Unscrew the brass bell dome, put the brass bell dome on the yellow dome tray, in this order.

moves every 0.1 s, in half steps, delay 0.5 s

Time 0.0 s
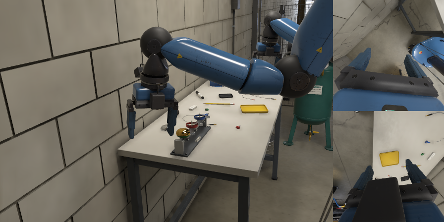C519 R606582598491599512401491505094e654551529 L485582432487599507595511530094e569546421

hold
B500499504
B500497515
B501494529
B502491541
B502489553
B502487562
B503486568
B503485571
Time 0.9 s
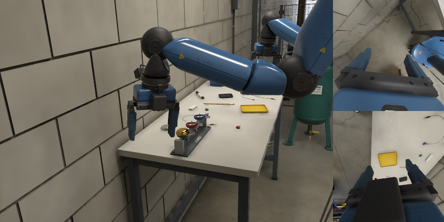C519 R602582597491599512400491501094e653551529 L486582428486599507594511533094e570546420

B503485572
L500500500 B502486569
B502487563
B502489555
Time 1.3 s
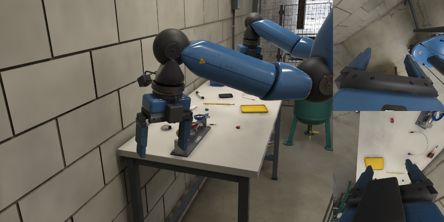C519 R580582590489599510402491484094e643551532 L494582404485599504587511549094e578546411

B502491544
B501494531
B500497517
hold
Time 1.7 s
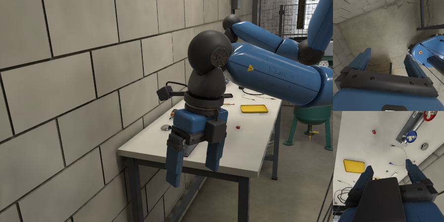C519 R554582577487599508407491464094e628551534 L510582377485599501574511566094e590546402

hold
hold
hold
hold
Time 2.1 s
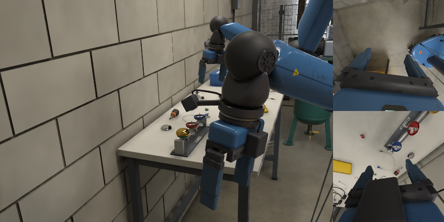C519 R541582567486599506412491453094e618551533 L521582363485599499566511575094e599546397

R494502494498530508500
R488506488494562514500
R483508479489580520500
R479510471485588526500
R475512467481590529500
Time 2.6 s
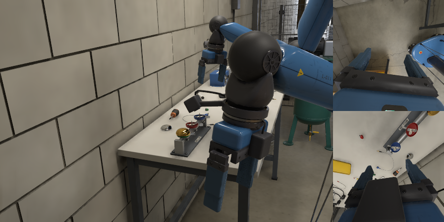C519 R541582566486599506412491453094e618551532 L522582362485599499565511575094e600546396

R473512467477590531500
R473510467473590529500
R473510465467588527500
R473512465463586521500
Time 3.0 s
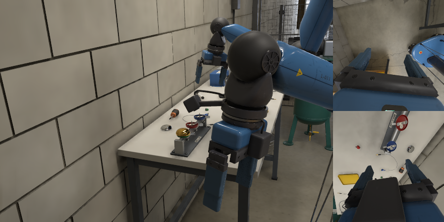C519 R538583564480598508402481490094e620551530 L522582363485599499565511575094e600546396

R477514465460586515500
R477512465460586513500
R477512463460586511500
R477512463458586511500
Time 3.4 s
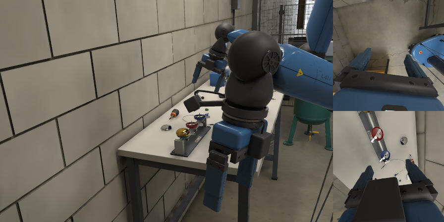C519 R533585557465593511426465558094e626553527 L522582363485599499565511575094e600546396

R477512463458586511500
R477510463456586509500
R477510465456586509500
R477512465456586509500
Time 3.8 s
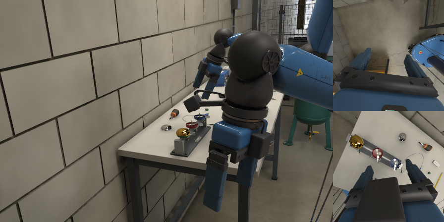C519 R527588549460591510483482597094e626553525 L522582363485599499565511575094e600546396

R479514465456586507500
R477514463456586505500
R477514465456588505500
R481516465458588497500
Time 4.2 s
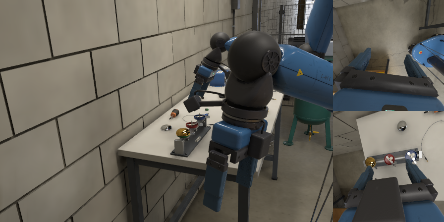C519 R522591541459591507547514587094e623553524 L522582363485599499565511575094e600546396

R483518465460588487500
R483520467463592477500
R487522468467594471500
R489522472475596469500
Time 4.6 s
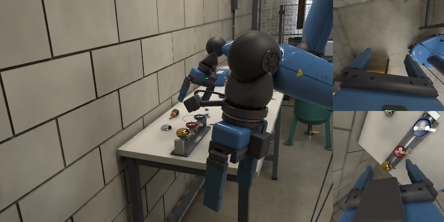C519 R517594533459591504587538531094e620552523 L522582363485599499565511575094e600546396

R493522476481596467500
R498518484489586470500
R502512490495572476500
R502506496496542488500
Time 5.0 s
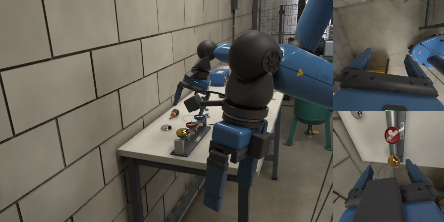C519 R513599525469595502586529458094e610549522 L522582363485599499565511575094e600546396

R502502498498514496500
hold
R500500500
hold
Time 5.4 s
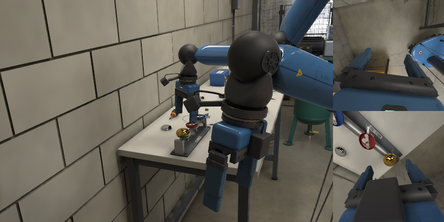C519 R511604520494600501540503409094e595541521 L522582363485599499565511575094e600546396

hold
R488516496500498500484
R478536493500498500472
R482546495
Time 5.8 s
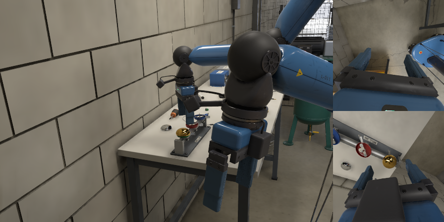C519 R511605519500600500522500402094e591539520 L522582363485599499565511575094e600546396

R492548498
R498538498
R500524500
R502512500
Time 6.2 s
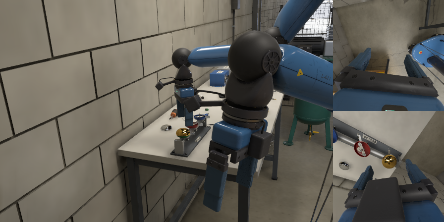C519 R510607519500600500523500403094e590538520 L522582363485599499565511575094e600546396

R502504500
hold
R500500500
R500498500500500500474
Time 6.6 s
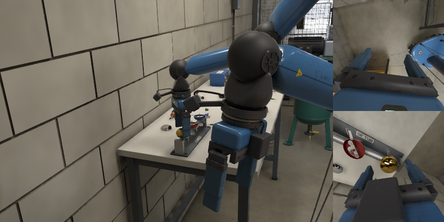C519 R508617518500600500523500403094e584533520 L522582363485599499565511575094e600546396

R500498500
hold
hold
hold
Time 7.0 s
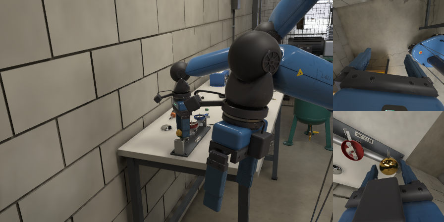C519 R508618518500600500523500403066e584533520 L522582363485599499565511575094e600546396

hold
R500498500500452500500
R500498500500406500500
R500496500500390500500
R500494500500390502500
R500494500500390502500
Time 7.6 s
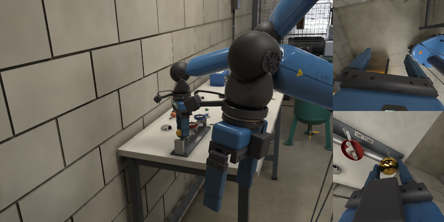C519 R508618518500600500523500403054e584533520 L522582363485599499565511575094e600546396

R500494500500390500500
R500492500502390500500
R500492500500390502500
R500494500500390500500
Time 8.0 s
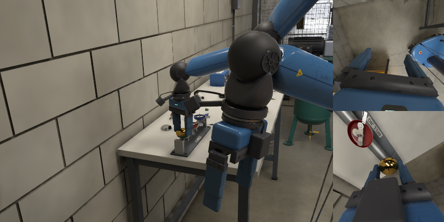C519 R508618518500600500571500430054e583533520 L522582363485599499565511575094e600546396

R500494500500390500500
R500494500500390502500
R500494500500390500500
R500494500500390500500
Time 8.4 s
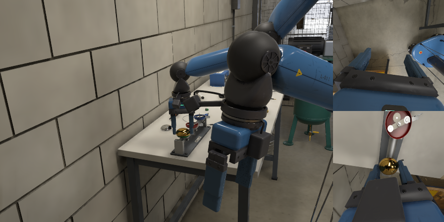C519 R508618518500600500600500506054e584533520 L522582363485599499565511575094e600546396

R502494500500390500500
R502494500500390500500
R502494500500390500500
R502494500500390500500
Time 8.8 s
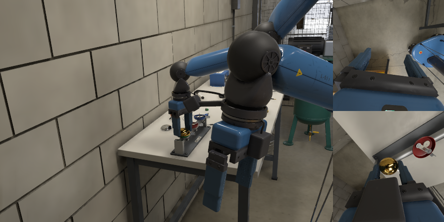C519 R508618518500600500562500578054e584533520 L522582363485599499565511575094e600546396

R502494500500390500500
R502494502500390500500
R500494502500390500500
R500494502500392500500
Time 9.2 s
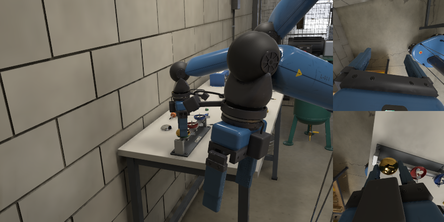C519 R508618518500600500483500599054e584533520 L522582363485599499565511575094e600546396

R500494502500392500500
R500494502500390500500
R500494502500390500500
R500494502500390500500
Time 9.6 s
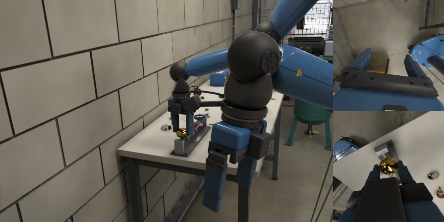C519 R508618518500600500415500553054e584533520 L522582363485599499565511575094e600546396

R500494502500390502500
R500494502500390502500
R500494502500398502500
R500494502500438502500
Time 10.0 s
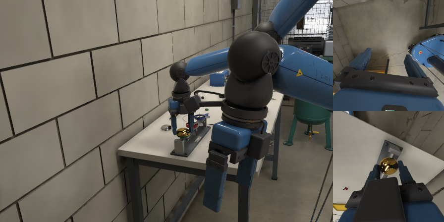C519 R508618518500600500404500473054e583533520 L522582363485599499565511575094e600546396

R500494502500478500500
hold
hold
R500494502500502502512
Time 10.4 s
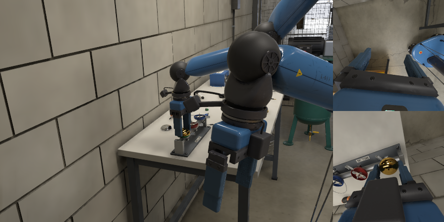C519 R508618518501600500456500410054e584533520 L522582363485599499565511575094e600546396

hold
hold
hold
hold
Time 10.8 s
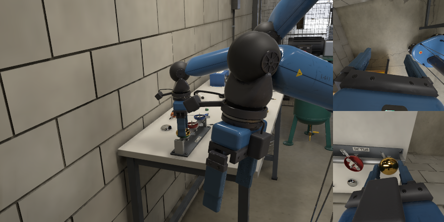C519 R508618518501600500483500402054e583533520 L522582363485599499565511575094e600546396

hold
R502502498500508498500
R502502498500546500500
R500502500500588500500
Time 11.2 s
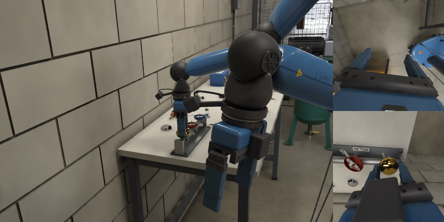C519 R508618518500600500482500402054e584533520 L522582363485599499565511575094e600546396

R502504500500606500500
R500502500500608500500
R502502500500610500500
R500500500500610500500
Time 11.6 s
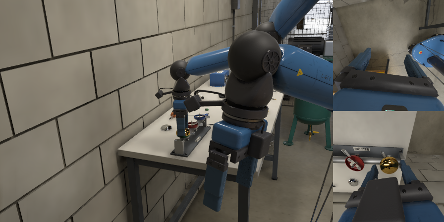C519 R508617518500600500480500402066e584533520 L522582363485599499566511575094e600546396

R500500500500610500500
R500500500500610500500
R500500500500608500500
R502500500500610500500
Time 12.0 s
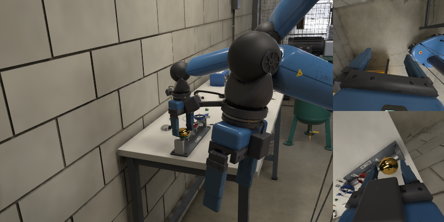C519 R508618518500600500419500441066e584533520 L522582363485599499565511575094e600546396

R500498500500610500500
R500498500498610500500
R500498500498608500500
R502500500500608500500
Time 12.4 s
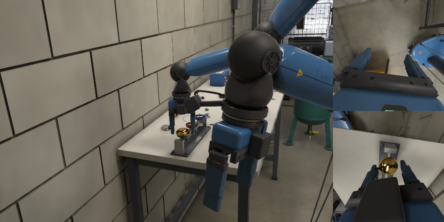C519 R508618518500600500402500521066e584533520 L522582363485599499565511575094e600546396

R500500500500610500500
R500500500500610500500
R500500500500610500500
R502500500500610500500
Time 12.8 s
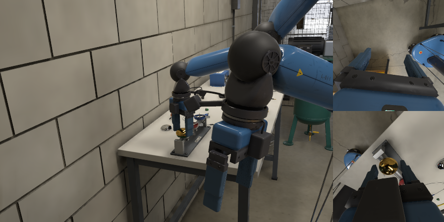C519 R508618518500600500450500587066e584533520 L522582363485599499565511575094e600546396

R500498500498608500500
R500498500498608500500
R500498500500610500500
R502500500500610500500
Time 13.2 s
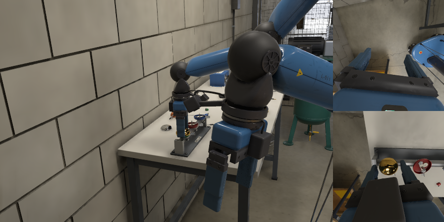C519 R508618518500600500531500595066e584533520 L522582363485599499565511575094e600546396

R500500500500610500500
R500500500500610500500
R500498500500608500500
R502500500500608500500
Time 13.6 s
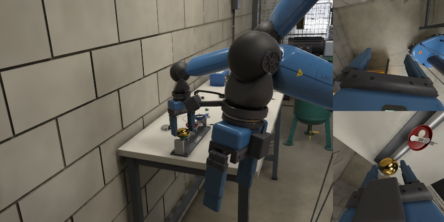C519 R508618518500600500591500541066e584533520 L522582363485599499565511575094e600546396

R500500500500610500500
R500500500500604500474
R500498500500566500500
R500498500500524500500
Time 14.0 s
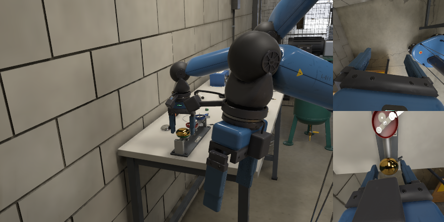C519 R508618518500600500591500459066e583533520 L522582363485599499565511575094e600546396

hold
hold
hold
hold
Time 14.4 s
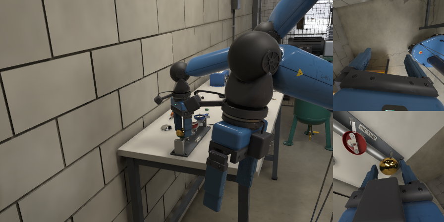C519 R508618518500600500533500406066e583533520 L522582363485599499565511575094e600546396

R500498500500454500500
R500496500500408500500
R500496500500392502500
R500494500500390502500
R500494500500390500500
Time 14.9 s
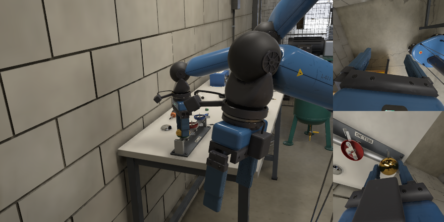C519 R508618518500600500523500403054e583533520 L522582363485599499565511575094e600546396

R500492500502390500500
R500492500500390502500
R500492500500390500500
R500492500500390500500
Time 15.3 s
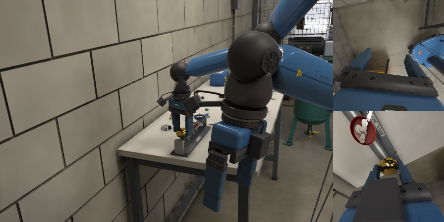C519 R508618518500600500577500437054e584533520 L522582363485599499566511575094e600546396

R500492500500390502500
R500492500500392500500
R500494500500392500500
R500494500500390500500
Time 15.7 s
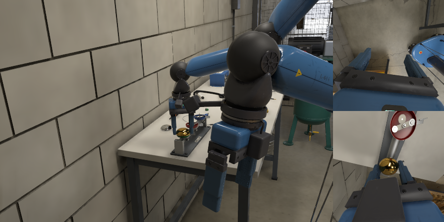C519 R508618518500600500599500515054e584533520 L522582363485599499566511575094e600546396

R502494500500390500500
R502494500500390502500
R502494500500390500500
R502494500500390500500
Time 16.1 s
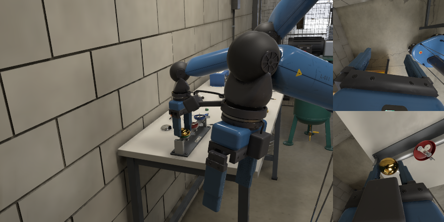C519 R508618518500600500555500583054e584533520 L522582363485599499565511575094e600546396

R502494500500390500500
R502494502500390500500
R502494502500390500500
R500494502500390500500
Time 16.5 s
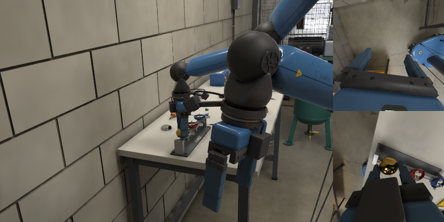C519 R508618518500600500475500597054e584533520 L522582363485599499565511575094e600546396

R500494502500390500500
R500494502500390500500
R500494502500390500500
R500494502500390500500
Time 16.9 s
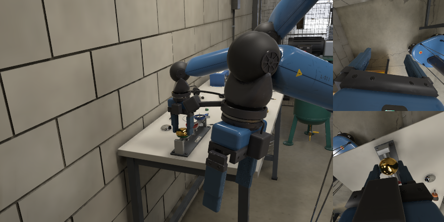C519 R508618518500600500411500546054e584533520 L522582363485599499565511575094e600546396

R500494502500390502500
R500494502500392502500
R500494502502398502500
R500494502500436502500
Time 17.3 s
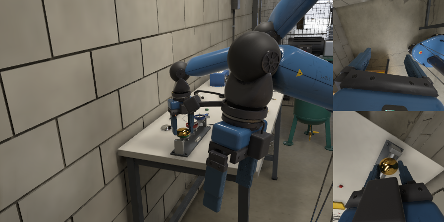C519 R508618518501600500407500464054e583533520 L522582363485599499565511575094e600546396

R500494502500478500500
hold
hold
R500494502502500500513
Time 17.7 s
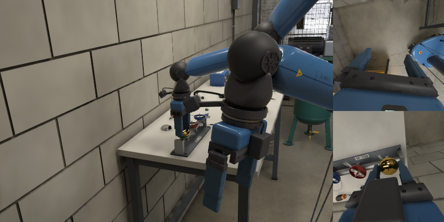C519 R508618518501600500463500407054e584533520 L522582363485599499565511575094e600546396

hold
R500494502500502502500
hold
hold
hold
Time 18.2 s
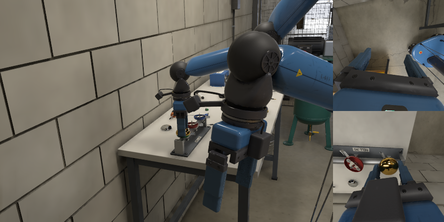C519 R508618518500600500481500402054e584533520 L522582363485599499565511575094e600546396

R502502498500508498500
R502502498500546498500
R500502500500588500500
R500502500500606500500
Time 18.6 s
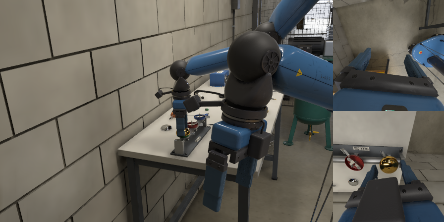C519 R508617518499600500481500402067e584533520 L522582363485599499566511575094e600546396

R502502500500608500500
R500500500500608500500
R500500500500610500500
R500500500500610500500
